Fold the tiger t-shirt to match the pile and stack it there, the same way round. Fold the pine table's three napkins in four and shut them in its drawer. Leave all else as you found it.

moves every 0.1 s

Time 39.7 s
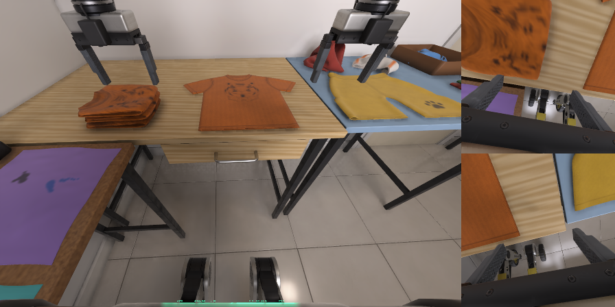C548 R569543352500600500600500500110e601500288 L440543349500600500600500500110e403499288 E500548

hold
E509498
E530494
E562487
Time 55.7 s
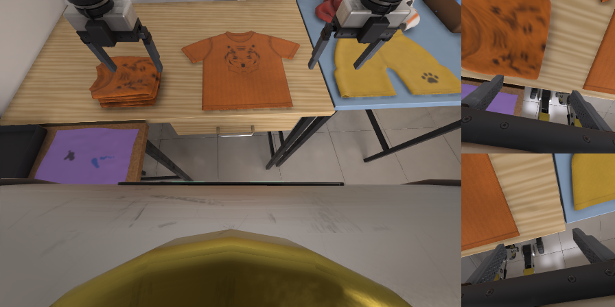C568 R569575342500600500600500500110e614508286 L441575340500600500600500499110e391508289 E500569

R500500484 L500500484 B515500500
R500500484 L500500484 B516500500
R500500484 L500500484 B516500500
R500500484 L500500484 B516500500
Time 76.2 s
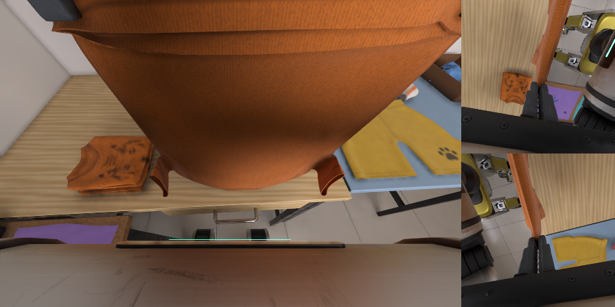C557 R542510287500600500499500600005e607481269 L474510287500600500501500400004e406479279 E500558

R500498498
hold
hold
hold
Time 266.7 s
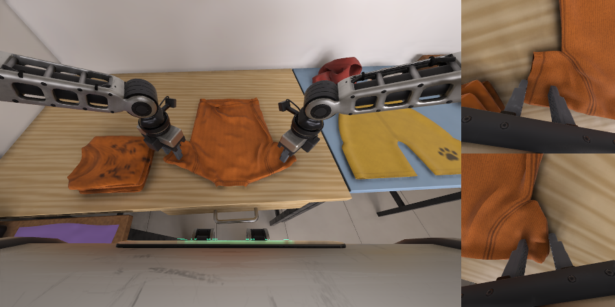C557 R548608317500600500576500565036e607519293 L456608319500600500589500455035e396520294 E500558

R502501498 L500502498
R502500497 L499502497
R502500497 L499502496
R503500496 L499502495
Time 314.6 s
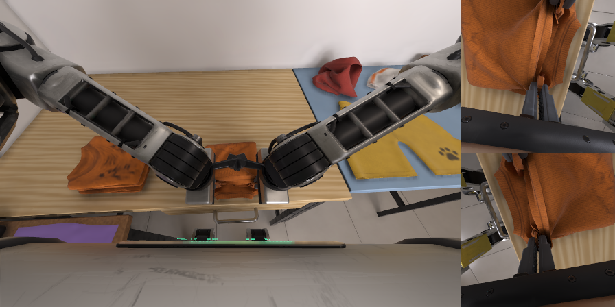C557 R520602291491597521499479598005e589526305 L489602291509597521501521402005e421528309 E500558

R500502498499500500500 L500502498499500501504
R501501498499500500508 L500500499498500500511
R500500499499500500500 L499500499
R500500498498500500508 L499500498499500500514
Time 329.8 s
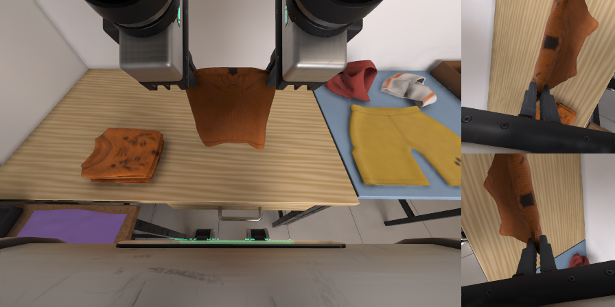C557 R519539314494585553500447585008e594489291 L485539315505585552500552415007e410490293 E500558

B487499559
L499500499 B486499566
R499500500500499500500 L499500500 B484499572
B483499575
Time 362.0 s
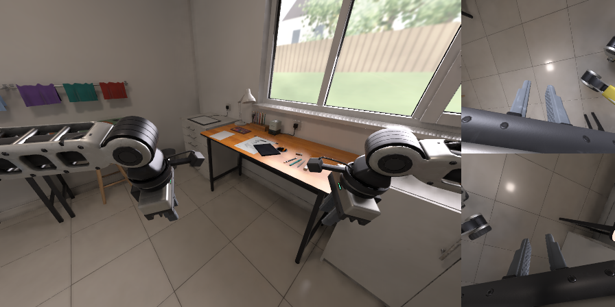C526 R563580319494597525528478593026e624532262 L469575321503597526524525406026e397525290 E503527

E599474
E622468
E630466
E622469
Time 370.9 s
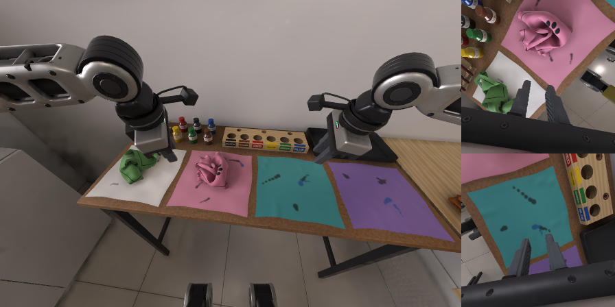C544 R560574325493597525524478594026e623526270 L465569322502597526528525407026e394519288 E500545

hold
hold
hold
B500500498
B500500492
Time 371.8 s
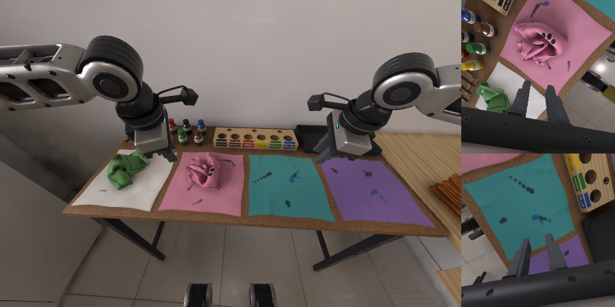C544 R560574325493597525524478594026e622526271 L465569322502597526528525407026e394519286 E500545

R501500500 B500500460
B500500454
B500500449
R500500499 B500500444
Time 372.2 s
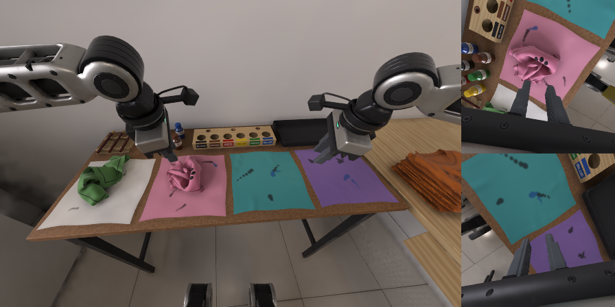C544 R560574325493597525524478594026e622526272 L465569322502597526528524407026e393519286 E500545

B500500440
B500500435
B500500431
R501500500 L501500500 B500500427
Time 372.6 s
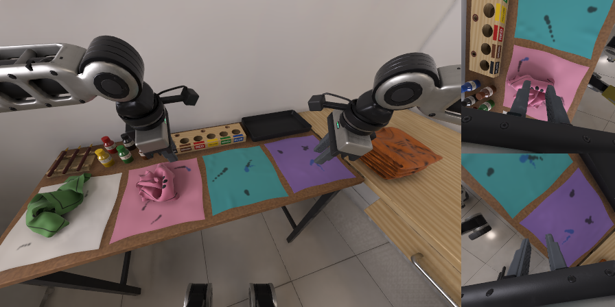C544 R560574324493597525524478594026e622526273 L465569322502597526528524407026e393519285 E500545

B500500424
B500500421
B500500419
B500500418
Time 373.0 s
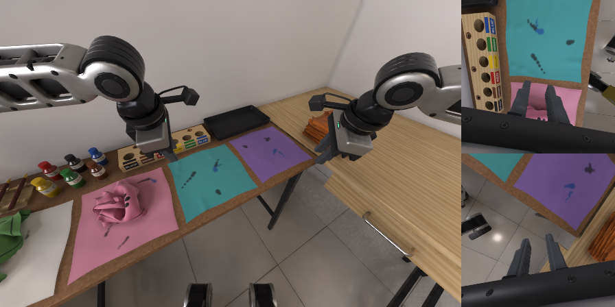C544 R560574324493597525524478594026e622526273 L465569322502597526528524407026e393519285 E500545

B500500417
B500500416
B500500416
B500500416
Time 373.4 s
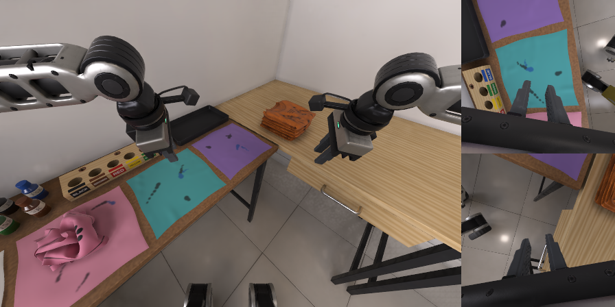C544 R560574324492597525524478594026e622526273 L465569322502597526528524407026e393519285 E500545

B500500417
B500500419
B500500421
B500500423
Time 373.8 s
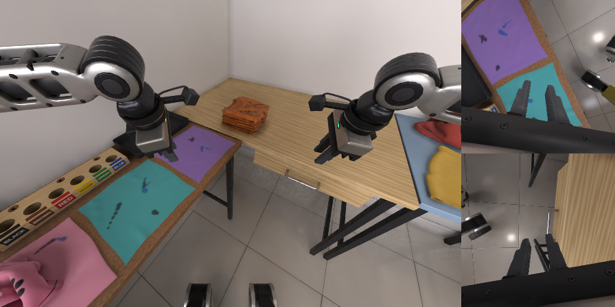C544 R560574324492597525524478594026e622526273 L465569322502597526528524407026e393519285 E500545

B500500426
B500500430
B500500434
B500500438
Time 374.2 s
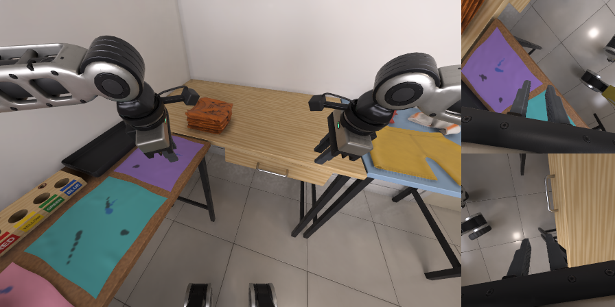C544 R560574324492597525524478594026e622526272 L465569322502597526528524407026e393519286 E500545

B500500443
B500500448
R499500500 L499500500 B500500453
B500500458
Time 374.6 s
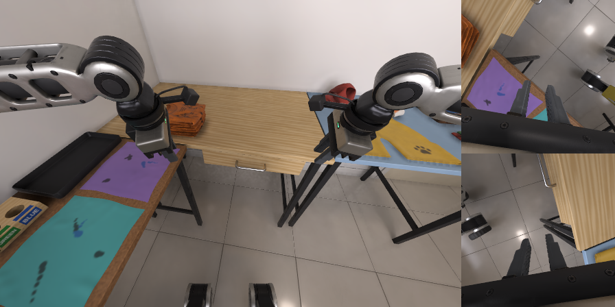C544 R560574324492597525524478594026e622526271 L465569322502597526528524407026e394519286 E500545

B500500464
B500500471
B500500477
B500500484
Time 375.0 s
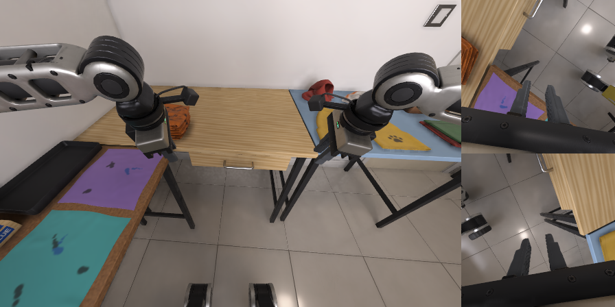C544 R560574324493597525524478594026e623526270 L465569322502597526528525407026e394519287 E500545

R499500501 L499500500 B500500490
hold
hold
R498501501
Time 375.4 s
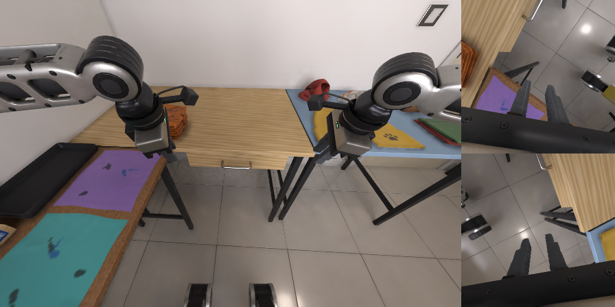C544 R559574325493597525524478594026e623526270 L465569322502597526528525407026e394519288 E500545

R489506504501499499500
R480512508503497497500
R475514509503496496500
R475514510503497497503
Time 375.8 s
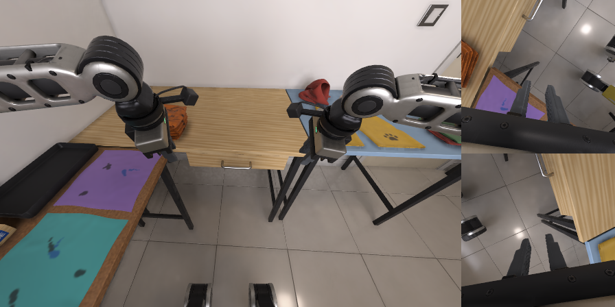C544 R551579328496596528519473594027e618527277 L465569322502597526528525407026e394519288 E500545

R476515510503497497500
R477515510503497497500
R477515510503496497500
R477515510503496497500
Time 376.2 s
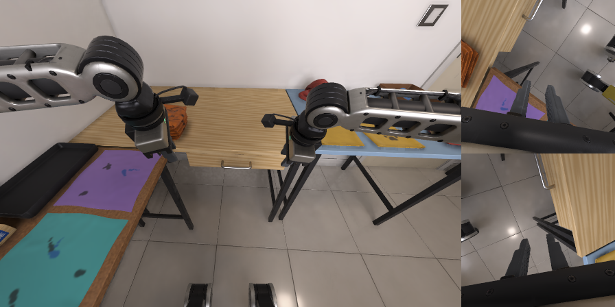C544 R541586332499595532513469594029e610529288 L465569322502597526528525407026e394519288 E500545

R478515510503497497500
R479515510504497497500e479503518
R480516510504497497500
R480515511503497497500
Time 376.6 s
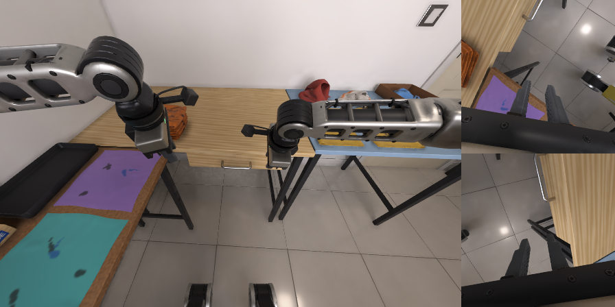C544 R531593337502593537507463593029e600531296 L465570322502597526528525407026e394519288 E500545

R481516511502498498500
R481516511503499499500
R482516510503500500500
R482516511502500500500
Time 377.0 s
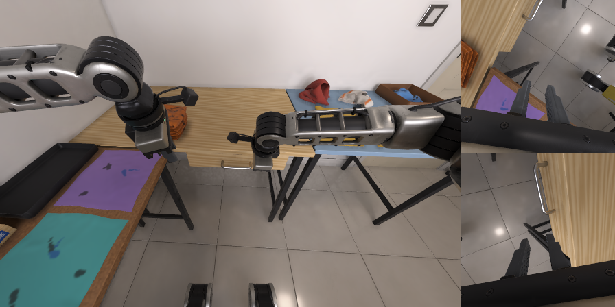C544 R523600342503592540506460592029e591535301 L465570322502597526528525407026e394519288 E500545

R482517511502500500500
R483517511503500500500
R484517511503500500500
R484517511
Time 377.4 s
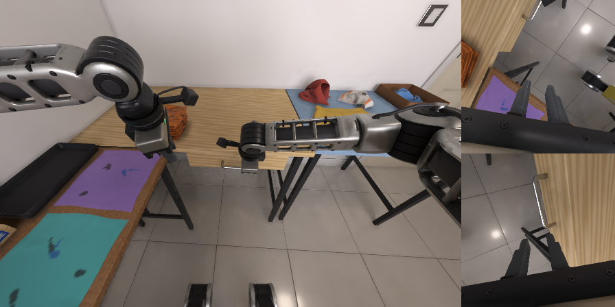C544 R516608347503590543506457590029e583540304 L465570322502597526528525407026e394519288 E500545

R484517511502500500500
R485517512503500500500
R485517512503500501500
R487516511503500500500
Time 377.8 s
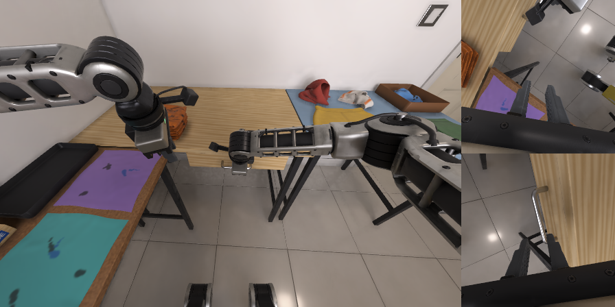C544 R509615352503589546506454589029e574545306 L465570322502597526528525407026e394519288 E500545

R492510506
R497503502
R500500500
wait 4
R501500500
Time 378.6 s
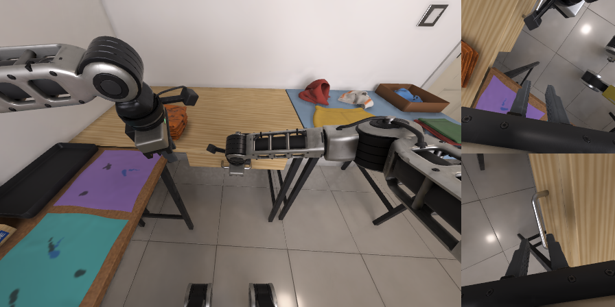C544 R508617353503588547506453588029e572547306 L465570322502597526528525407026e394519288 E500545

hold
hold
hold
R500507506
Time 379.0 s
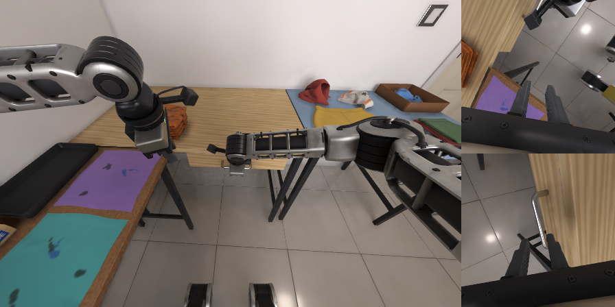C544 R508617353503588547506453588029e572547306 L465570322502597526528525407026e394519288 E500545

R500515511e494504500
R500518512
R499516511
R500515510
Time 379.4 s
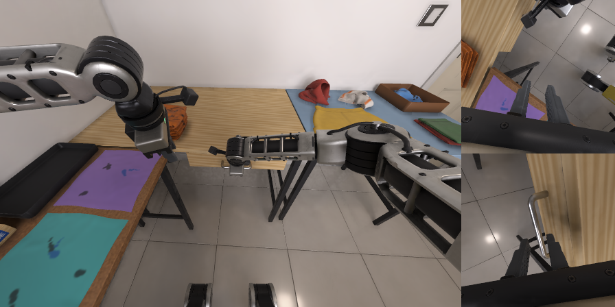C544 R508625358503588547506453588029e569550306 L465569322502597526528525407026e394519288 E500545

R500513509
R500512508
R501512507
R500512506
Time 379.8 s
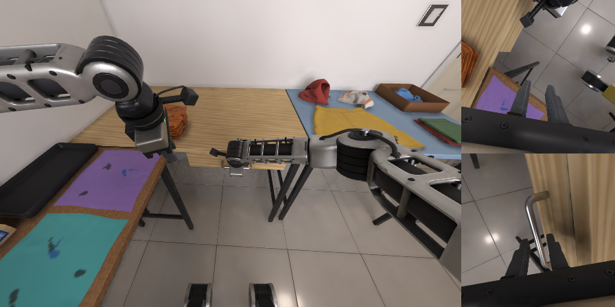C544 R508630362503588547506453588029e566553305 L465569322502597526528525407026e394519288 E500545

R500511506
R500510505
R501508504
R500506503
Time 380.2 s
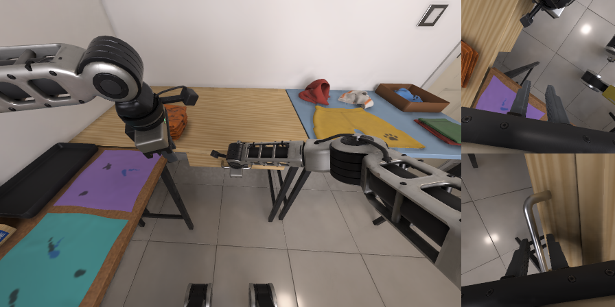C544 R508634364503588547506453588029e563556305 L465569322502597526528525407026e394519288 E500545

R500504502
R500502501
hold
hold
R500500500500500500487
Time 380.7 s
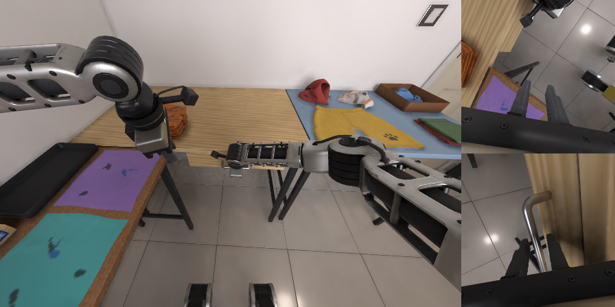C544 R508635364503588547506453588029e563556305 L465569322502597526528525407026e394519288 E500545

hold
hold
hold
R500500500500500500484
hold
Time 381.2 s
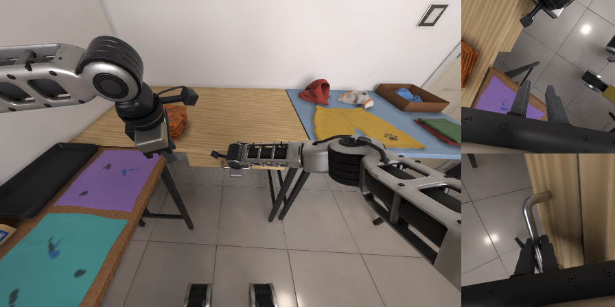C544 R508635364503588547505453588012e563556305 L465569322502597526528525407026e394519288 E500545

hold
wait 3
R500500498
R500500495
R500500492
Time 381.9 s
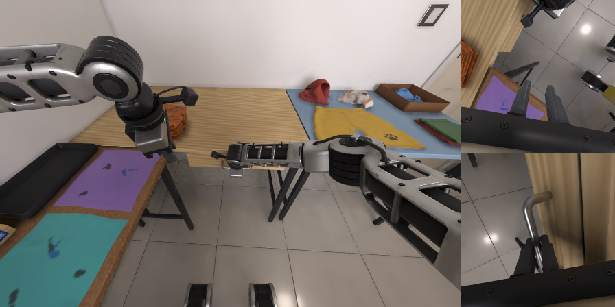C544 R508635364503588547505453588012e563556304 L465570322502597526528524407026e394519288 E500545

R499500490
R500500488498501501500
R500500486497501501500
R500500485497501501500
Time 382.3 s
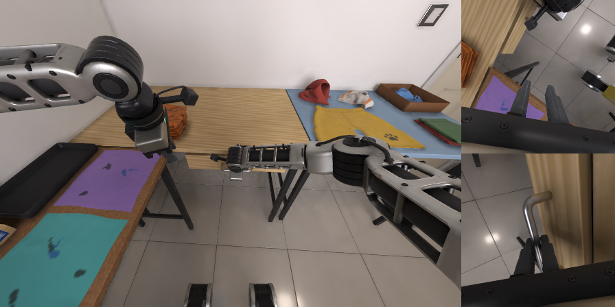C544 R508635360503589546505454589012e565556304 L465570322502597526528524407026e395519288 E500545

R500500484497501501500
R499500484496501501500e505498500
R499500483496501501500e505498500
R499500481497501501500e506498500
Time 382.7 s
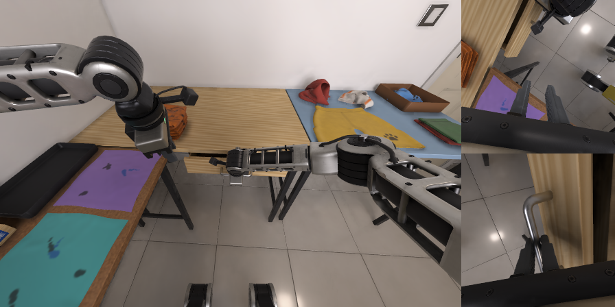C544 R508635353503591542505457590012e567556304 L465569322502597526528524407026e394519288 E500545

R499500480497501501500
R499501480497501501500
R498501480496501501500
R498501479496501501500
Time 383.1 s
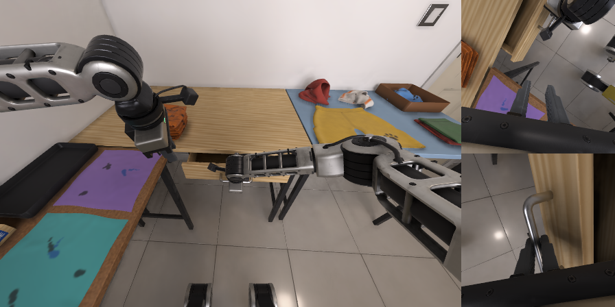C544 R507635344503592539505461592012e569556304 L465569322502597526528525407026e394519288 E500545

R498501479496501501500
R498501479
R498501479497500502500
R498501479496500502500
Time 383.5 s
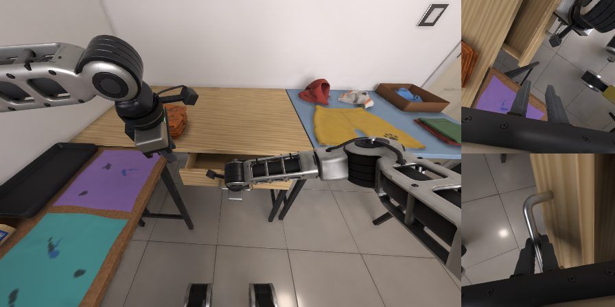C544 R507635336503593536505464593012e571556303 L465569322502597526528525407026e394519288 E500545

R498501480496501501500
R498501481496501501500e501499500
R498501482
R498501483497501501500
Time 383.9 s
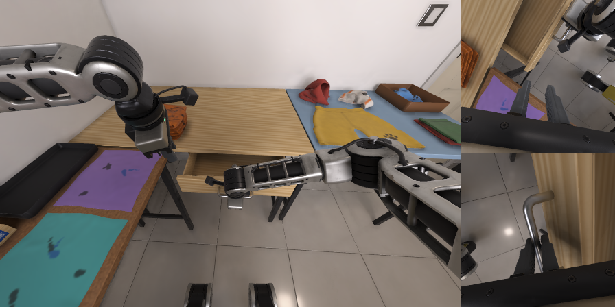C544 R506635328502595532505468594012e572557303 L465569322502597526528525407026e394519288 E500545

R498501484496501501500
R498501486496501501500
R498501488
R498501493498501502500
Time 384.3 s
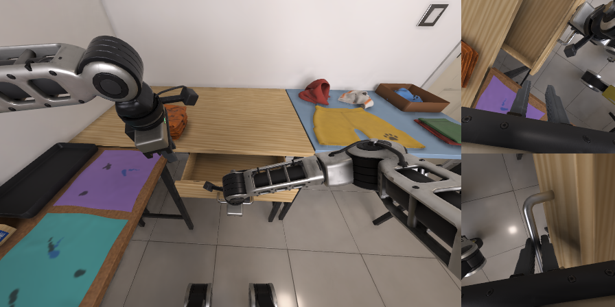C544 R506635322503596529505471596012e572557303 L465569322502597526528525407026e394519288 E500545

hold
hold
R499501495498501501500
R498501490497501501500
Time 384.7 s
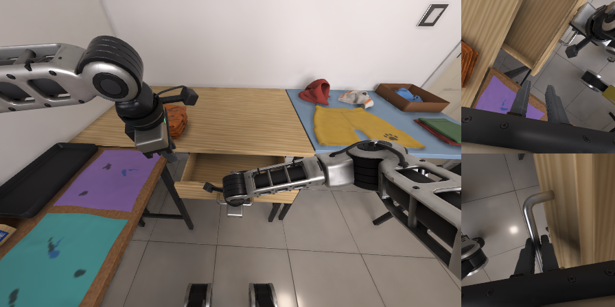C544 R506635320502596528505472596012e572558303 L465569322502597526528525407026e394519288 E500545

R498501487497501501500
R498501487497501502500
R498501487496501502500
R498501488496501501500
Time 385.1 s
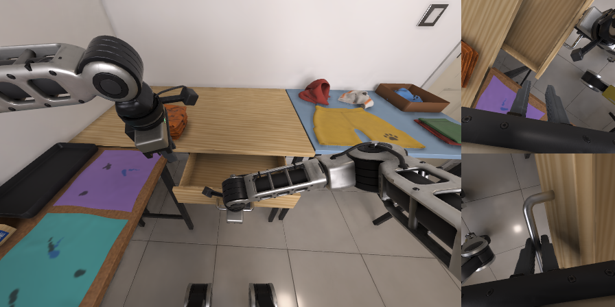C544 R506635315502597524505476597012e573558302 L465569322502597526528525407026e394519288 E500545

R498501488497501501500
R498501487497501501500
R498501487496501501500
R498501488496501502500
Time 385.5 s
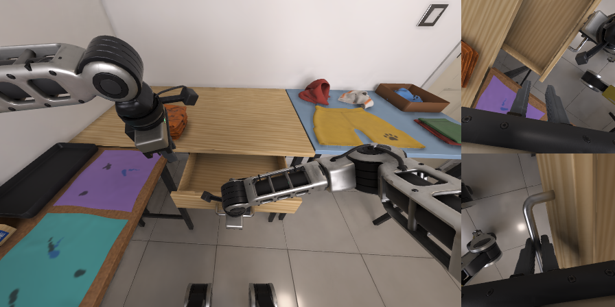C544 R505635310502598520505480598012e573559302 L465569322502597526528525407026e394519288 E500545

R498501488497501502500
R498501488497501501500
R498501488496501501500
R498501488
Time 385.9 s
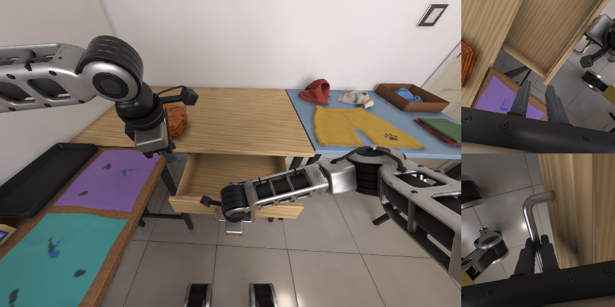C544 R505635305502599516505484599012e573560301 L465569322502597526528525407026e394519288 E500545

R498501492498501501500
hold
hold
hold
E500492
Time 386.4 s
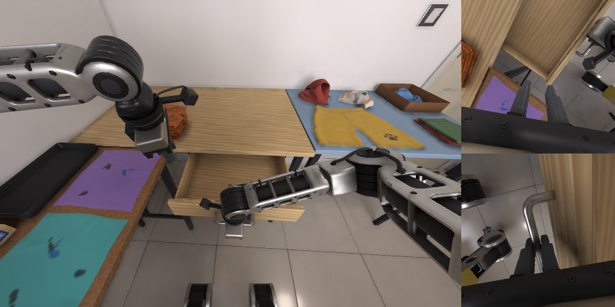C544 R505635303502599515505485599012e573561301 L465569322502597526528525407026e394519288 E500545

E500467
E500435
E500407
E500395
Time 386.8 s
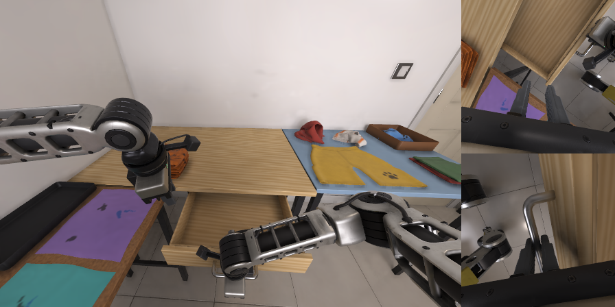C528 R505640300502599515505485599012e573566299 L465575320502597526528525407026e394524285 E500529

E500404
E500433
hold
hold
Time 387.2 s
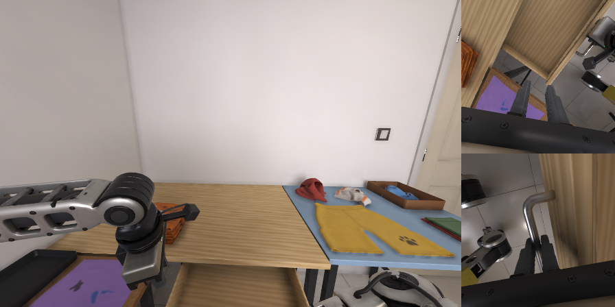C512 R505646299502599515505485599012e573572298 L464581319502597526528525407026e394530284 E500512

hold
hold
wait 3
E500512
E500539
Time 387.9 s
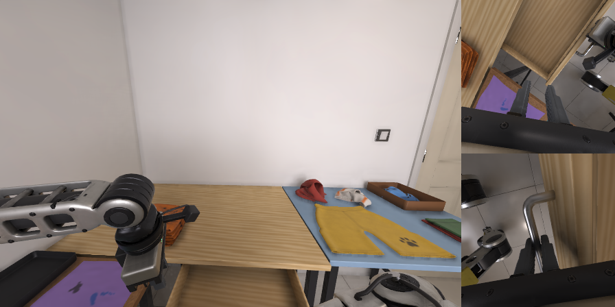C513 R505646299502599515505485599012e573572298 L464580319502597526528525407026e394530284 E500513

E500572
E500598
E500605
E500591
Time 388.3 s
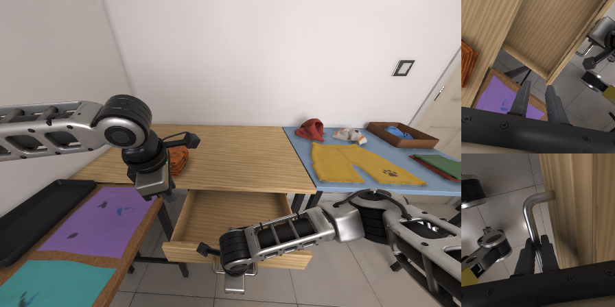C535 R505638301502599515505485599012e573564300 L465572321502597526528525407026e394522286 E500536

E500560
hold
hold
hold
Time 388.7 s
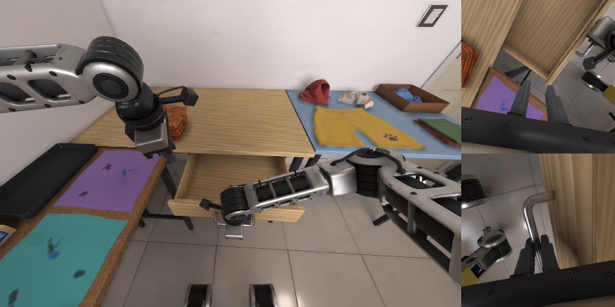C544 R505635303502599515505485599012e573561301 L465569322502597526528525407026e394519288 E500545

hold
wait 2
L503507506501495497504
L506515512503491495508
L506518514503489494500
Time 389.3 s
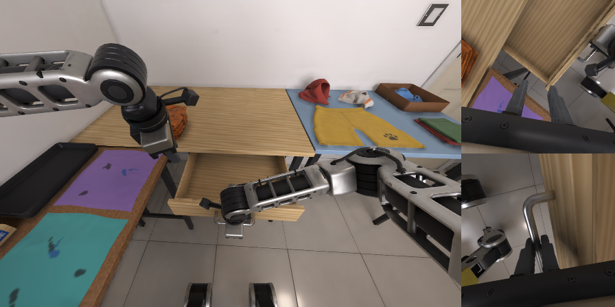C544 R505635303502599515505485599012e573561301 L466573325503596528535525410034e395521289 E500545

L506518514503489493503
L506517514503489493500
L507517514503489494504
L507517514504489494500
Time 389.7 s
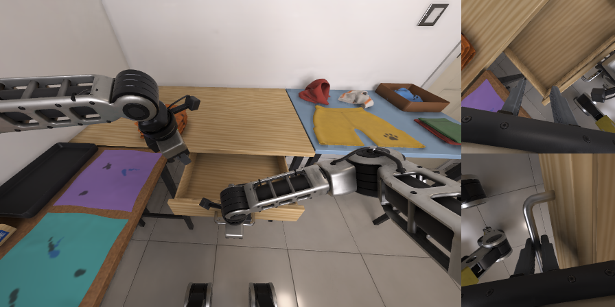C544 R505635303502599515505485599012e573561301 L469580331507594533552524418041e396526290 E500545

L506517514504489493504
L506517514503489493500
L506517514503489494503
L506517514503489494500
